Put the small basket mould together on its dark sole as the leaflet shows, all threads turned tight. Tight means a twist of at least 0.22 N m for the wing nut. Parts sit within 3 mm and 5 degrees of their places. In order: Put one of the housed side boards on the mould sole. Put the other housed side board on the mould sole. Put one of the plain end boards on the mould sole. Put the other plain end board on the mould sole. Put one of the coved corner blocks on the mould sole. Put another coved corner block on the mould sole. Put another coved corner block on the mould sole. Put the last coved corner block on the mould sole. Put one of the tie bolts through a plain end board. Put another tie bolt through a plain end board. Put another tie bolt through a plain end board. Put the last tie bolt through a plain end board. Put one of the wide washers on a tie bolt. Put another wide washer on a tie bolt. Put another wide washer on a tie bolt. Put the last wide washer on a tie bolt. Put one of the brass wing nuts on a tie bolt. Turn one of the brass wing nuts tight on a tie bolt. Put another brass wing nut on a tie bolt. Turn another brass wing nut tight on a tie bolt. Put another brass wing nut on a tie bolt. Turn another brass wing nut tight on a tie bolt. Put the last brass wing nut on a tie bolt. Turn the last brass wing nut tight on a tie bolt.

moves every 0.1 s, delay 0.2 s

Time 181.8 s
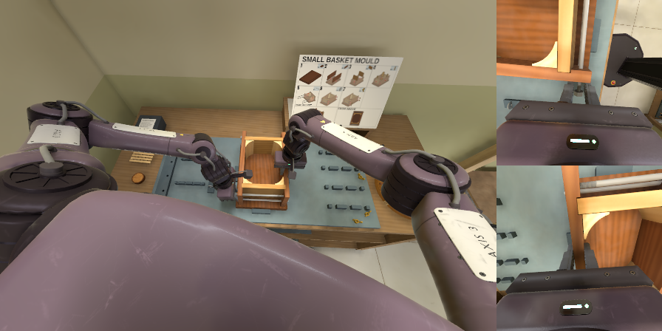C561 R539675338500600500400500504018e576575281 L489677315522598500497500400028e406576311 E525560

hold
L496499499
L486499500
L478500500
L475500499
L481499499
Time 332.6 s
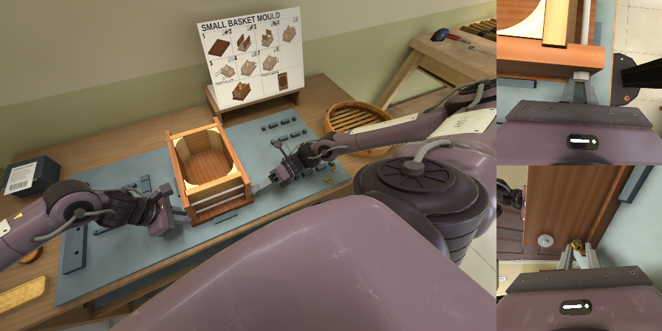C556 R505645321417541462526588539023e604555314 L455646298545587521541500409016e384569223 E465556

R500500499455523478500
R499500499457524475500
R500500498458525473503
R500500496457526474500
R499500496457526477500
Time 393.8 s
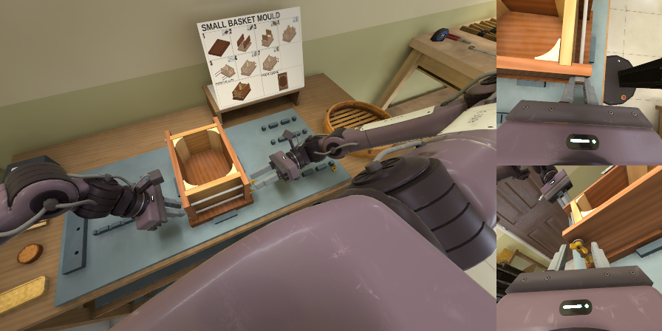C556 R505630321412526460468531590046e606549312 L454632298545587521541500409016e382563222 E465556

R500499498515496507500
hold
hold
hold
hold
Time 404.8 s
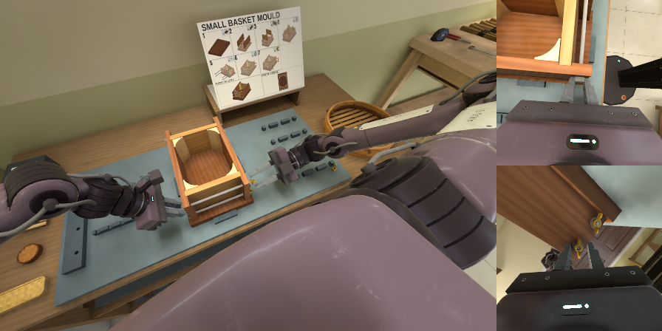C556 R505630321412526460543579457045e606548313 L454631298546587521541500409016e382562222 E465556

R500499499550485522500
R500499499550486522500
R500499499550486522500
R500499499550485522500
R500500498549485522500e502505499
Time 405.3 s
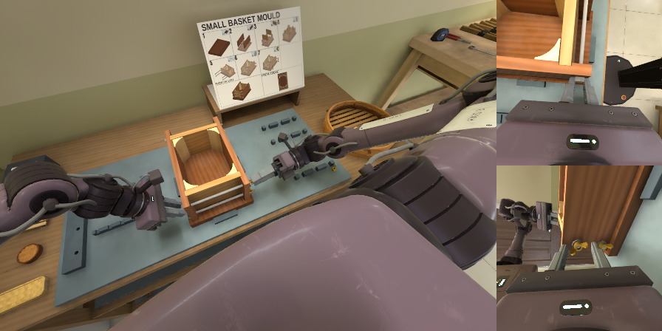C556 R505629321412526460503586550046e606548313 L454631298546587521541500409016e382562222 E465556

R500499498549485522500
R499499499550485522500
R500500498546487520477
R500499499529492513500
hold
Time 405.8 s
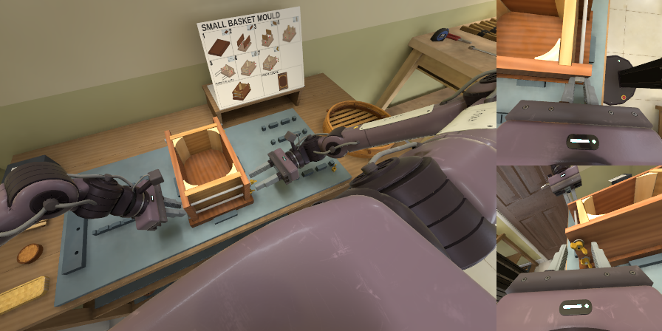C556 R505630321412526460460505591046e606548312 L454632298546587521541500409016e382562222 E465556

hold
R500499498500500500500
hold
R500500499497501499500
R500500499479506491500
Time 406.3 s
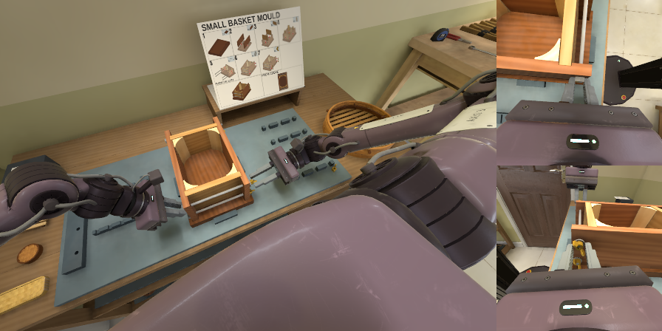C556 R505629321412526460456486589023e606548312 L454632298546587521541500409016e382563222 E465556

R500501499460511482500
R499500499452514478500
R500499498451515478497
R500499498451515478490
R500499498450514478497
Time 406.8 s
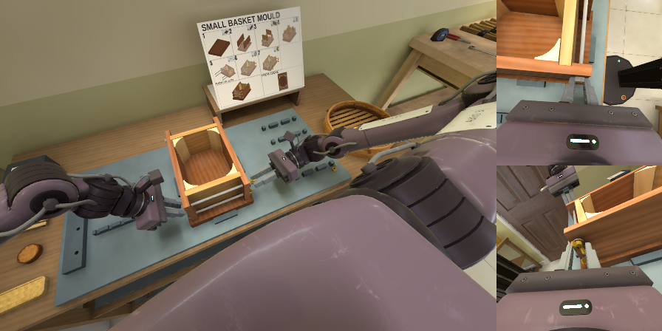C556 R505630321412526460476549584023e606548312 L454632298546587521541500409016e382563222 E465556

R500499499450514478504
R500501499450515477500
R499501499450515477500
R499499499451515478500
R500500499451515477500
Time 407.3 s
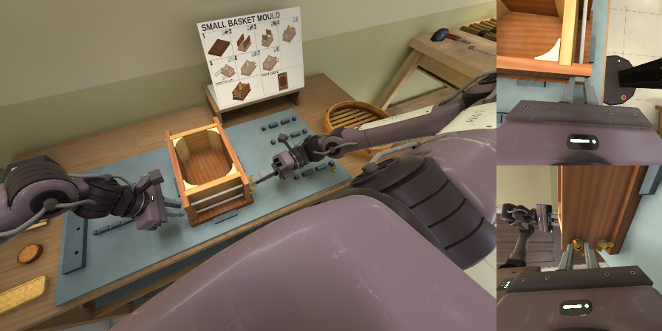C556 R505630321412526460525597508022e606549312 L454632298546587521541500409016e382562222 E465556

R500500499451514477500
R500500499450514478500
R500500499450515478500
R500500499451515477500
R501500499454513479500
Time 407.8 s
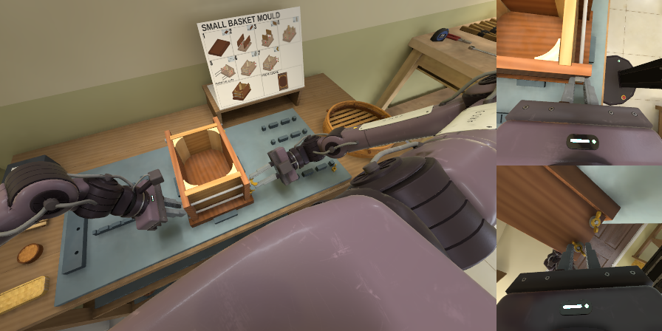C556 R504630321412525460548544424022e606549312 L455632299546587521541500409016e382563222 E465556

R501500498471508487500
hold
R500499498499501499500
hold
hold
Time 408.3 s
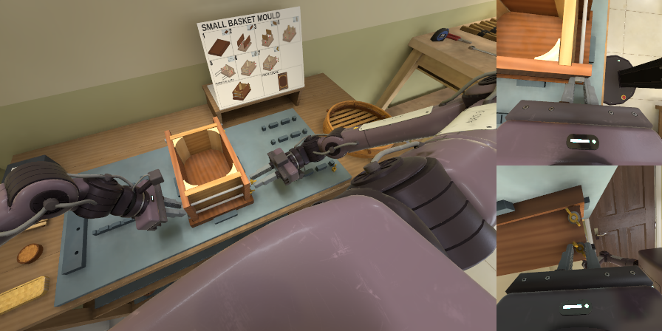C556 R505630321412526460538487408022e606549312 L455632298546587521541500409016e382562222 E465556

R500499499520493509524
R500499499541487518500
R499499499548486521500
R499498498548486522500
R500498498548486522500
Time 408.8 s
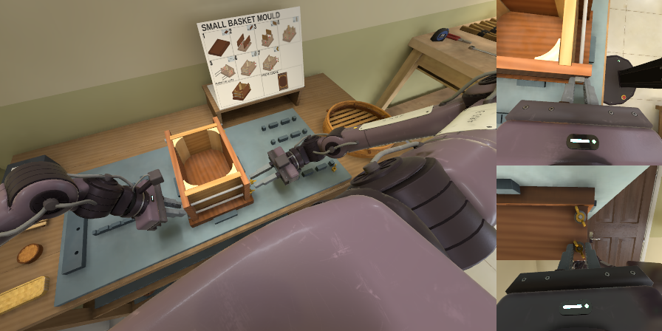C556 R505630321412526460547529417033e606549312 L454632298545587521541500409016e382562222 E465556

R500499499548486522500
R500499499548486521500
R500499499548486521500
R500499499548486522500
R500499498548486522500
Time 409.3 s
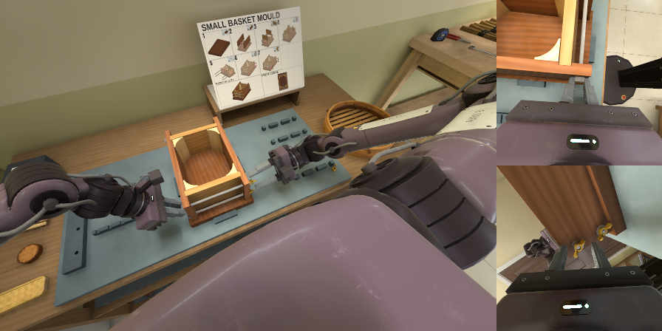C556 R504630321412526460533594490046e606548313 L454632298545587521541500409016e382562222 E465556

R500499498549486521500
R500499499548486521500
R500500499548486522500
R500500499548486522500
R499499499548486521500
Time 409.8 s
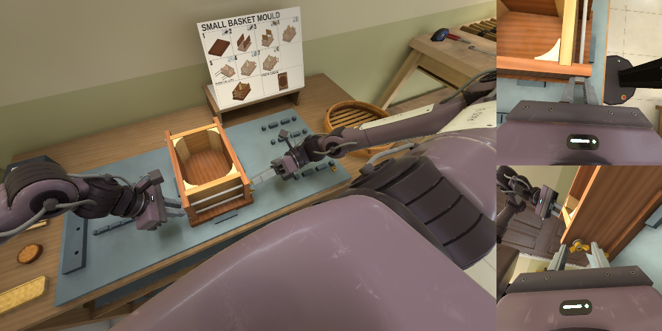C556 R505630321412526460486567573046e606548313 L454632298545587521541500409016e382562222 E465556

R500499498545487520476
R500499498528491513500
R500499499510497504500
hold
hold
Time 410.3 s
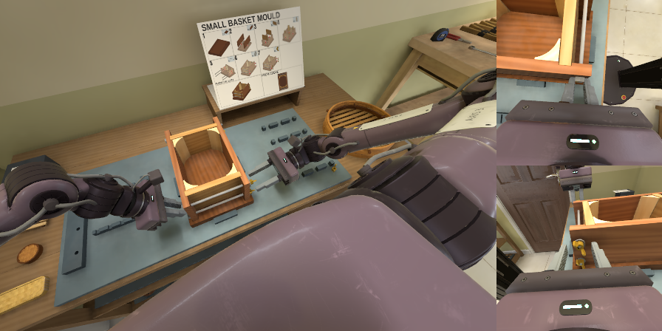C556 R504630321412526459457497590046e605548313 L454632298545587521541500409016e382562222 E465556

hold
hold
hold
R500500498497501499500
R500500498480506491500
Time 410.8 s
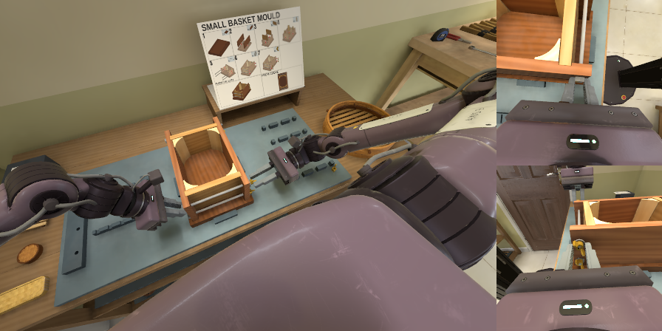C556 R504630321412526460458497590022e606548313 L454632298545587521541500409016e382562222 E465556

R500501499462511483500
R500500499453513479500
R500500499452514478500
R500499498452514478500
R500499498452514478500
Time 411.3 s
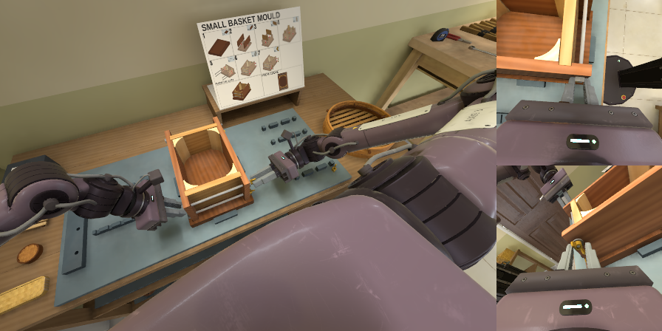C556 R505630321412526459484564575023e606549313 L454632298546587521541500409016e382562222 E465556

R499499498452514478500
R499499499452514478500
R499499499452515478500
R500499499453515478500
R500500500453514478500
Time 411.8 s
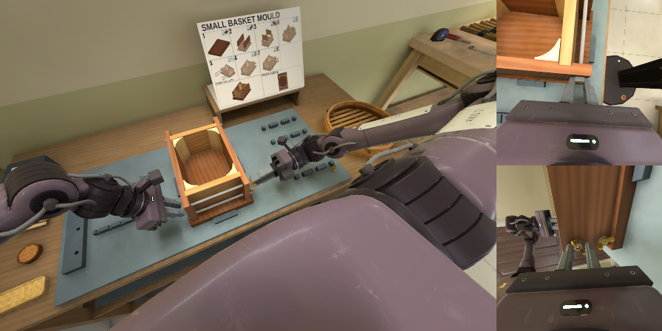C556 R504630321412526459531595494023e606549313 L454632299545587521541500409016e382563222 E465556

R500500499452514479500
R500500499452514478500
R500500499452514478500
R500500499452514478500
R501500498459512481500
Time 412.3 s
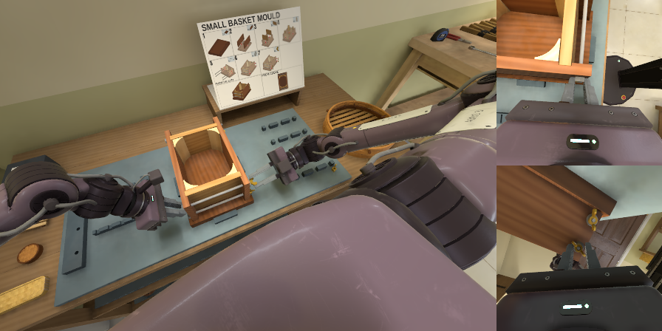C556 R504630321412526459548534419023e606549313 L455632299546587521541500409016e382563222 E465556

R501500498493502496500
R500499498530492513523
R499498499547486521500
R500498499550485522500
R500498499550485523500e502503499
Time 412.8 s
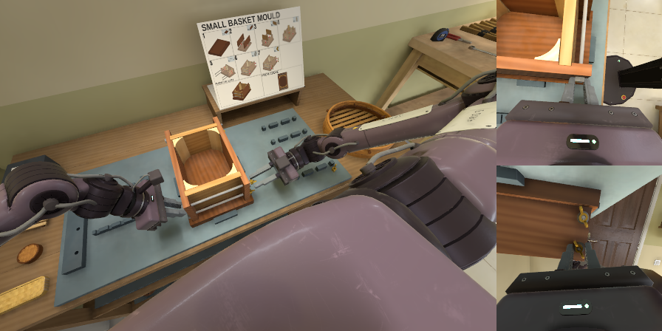C556 R504630321412526459548540422022e606549313 L454632298546587521541500409016e382562222 E465556

R500498498550485523500
R499498499549486522500
R500500498549486522500
R500499499550485523500
R500499499550485523500
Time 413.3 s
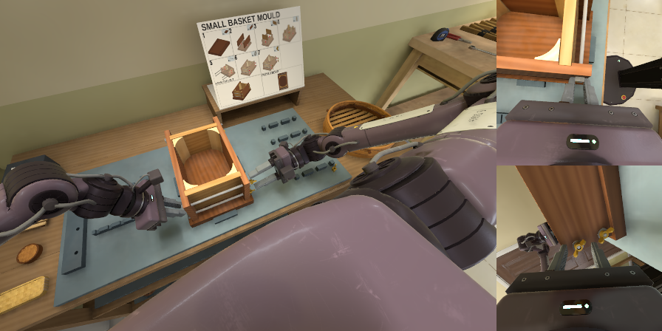C556 R504629321412526460527596504046e606548312 L454631298546587521541500409016e382562222 E465556

R500500499550486522500
R500500498550486522500
R500499498549485522500
R499499499549485522500
R499499499550485523500
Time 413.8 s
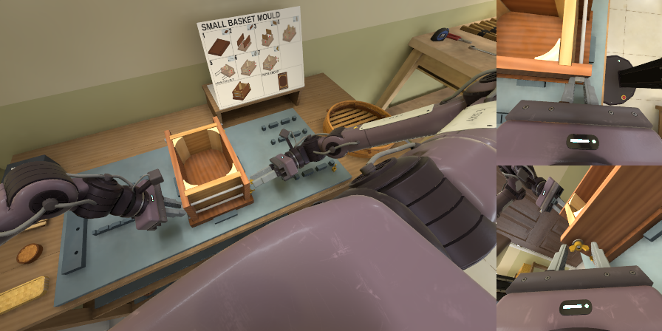C556 R504629321412526459478553582046e606548313 L454631298546587521541500409016e382562222 E465556

R500500499546487521477
R500499499529492513500
R500499498
hold
hold
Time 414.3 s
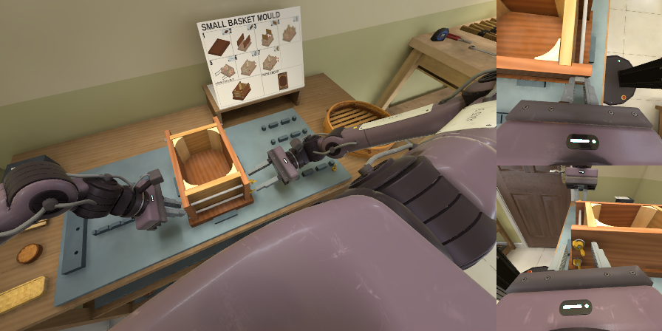C556 R504629321412526460455486588043e606548313 L454631298546587521541500409016e382562222 E465556

R500499499
R500499499497501498500
R500500499479506491500
R500501499460511482500
R500500499452514478500
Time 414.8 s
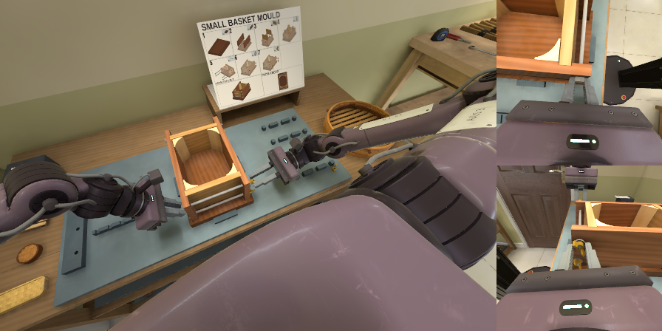C556 R504629321412526460459501591023e606548313 L454631298546587521541500409016e382562222 E465556

R500500498451515478500
R500499498451515478500
R500499498451514477500
R500499499450514477500
R500499499450515478500
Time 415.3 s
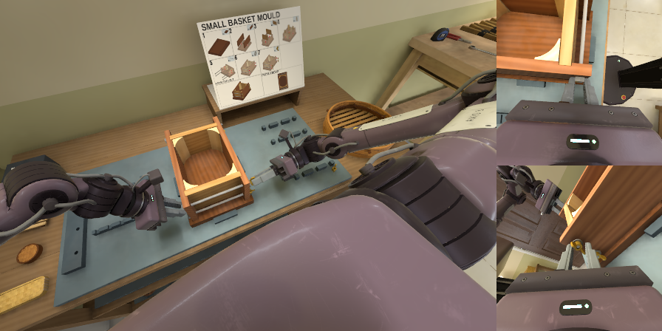C556 R504630321412526459500584554023e606548313 L454631298546587521541500409016e382562222 E465556

R499499499451515478500
R499499499451515477500
R500500499450515477500
R500500499450515478500
R500500499451514478500
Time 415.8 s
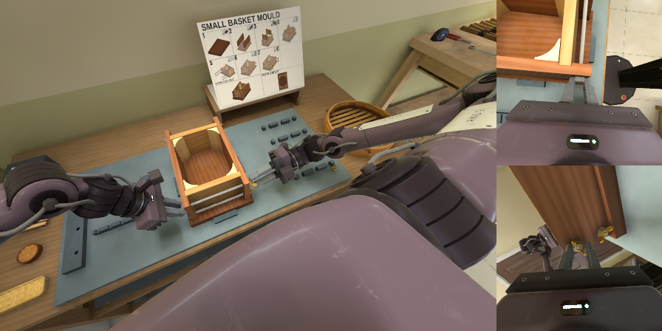C556 R504629321412526460542582460023e606548313 L454631299545587521541500409016e382562222 E465556

R500501499450514477500
R501501499450515477500
R501500499454514479500
R500499498472508487500
R500499498490502495500
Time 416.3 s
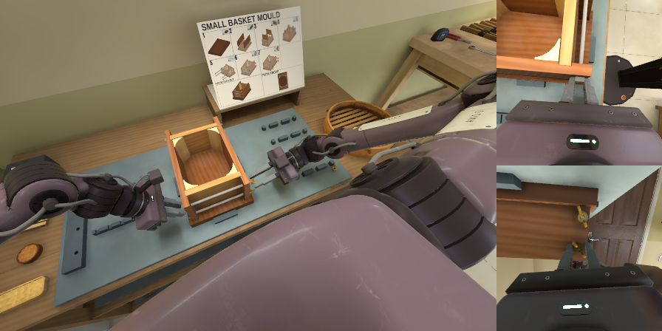C556 R504630321412526460541497409023e606549313 L455631298546587521541500409016e382562222 E465556

hold
hold
R500499499521494509523
R500499499541489518500
R500498498548487521500
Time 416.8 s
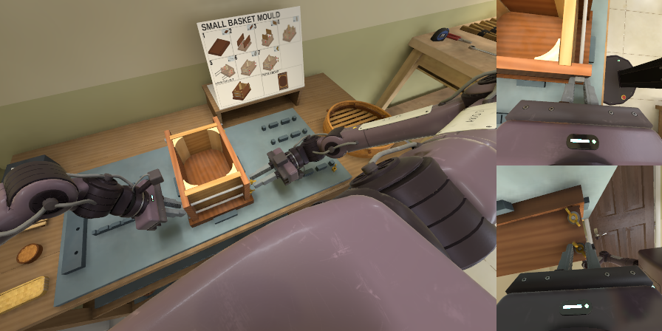C556 R504630321412526459542500409023e606549313 L454631298546587521541500409016e382562222 E465556

R500498498548486521500
R500498499548486521500
R500499499548486522500
R499499499549486522500
R499499499549486521500
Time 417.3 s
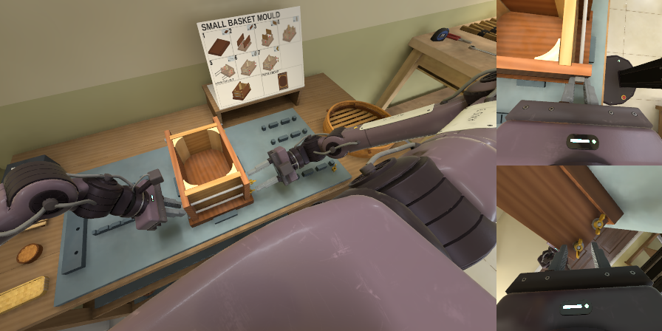C556 R504629321412526460542583462046e606548313 L454631298546587521541500409016e382562222 E465556

R500499498548486521500
R500499498548485521500
R500500499549485521500
R500499499549486521500e501504499
R500499499548486522500
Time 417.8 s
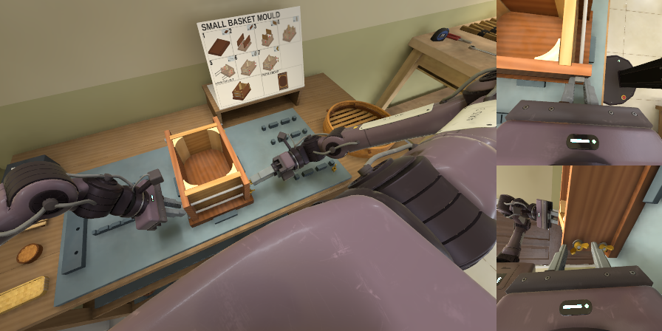C556 R504629321412527460501584554046e606548313 L454631298546587521541500409016e382562222 E465556

R499499499548486522500
R500500498548486521500
R500499498545487519476
R500499498528491512500
R500499499
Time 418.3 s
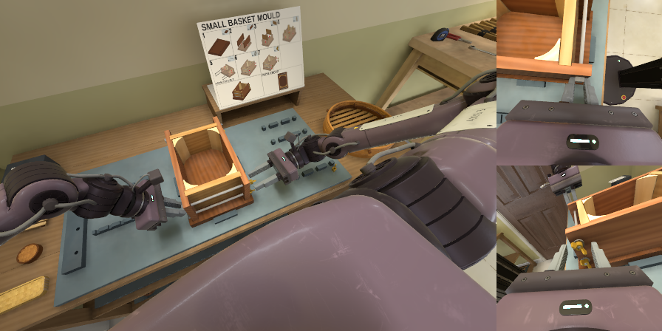C556 R504629321412526461460505592046e606548313 L454631298546587521541500409016e382562222 E465556

hold
R500499499500500500500
hold
hold
hold
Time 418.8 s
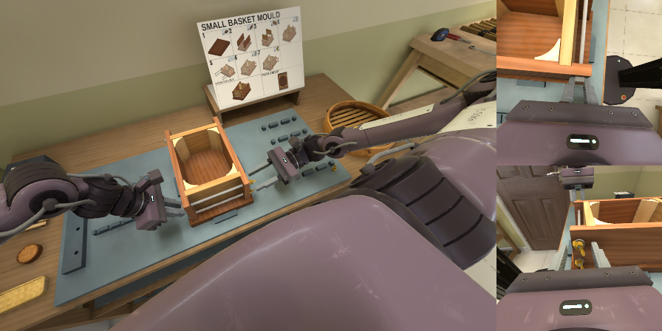C556 R504629321412526460457496590043e606548313 L454631298546587521541500409016e382562222 E465556

hold
hold
R500500498497501499500
R500501498480506491500
R500501499462512483500
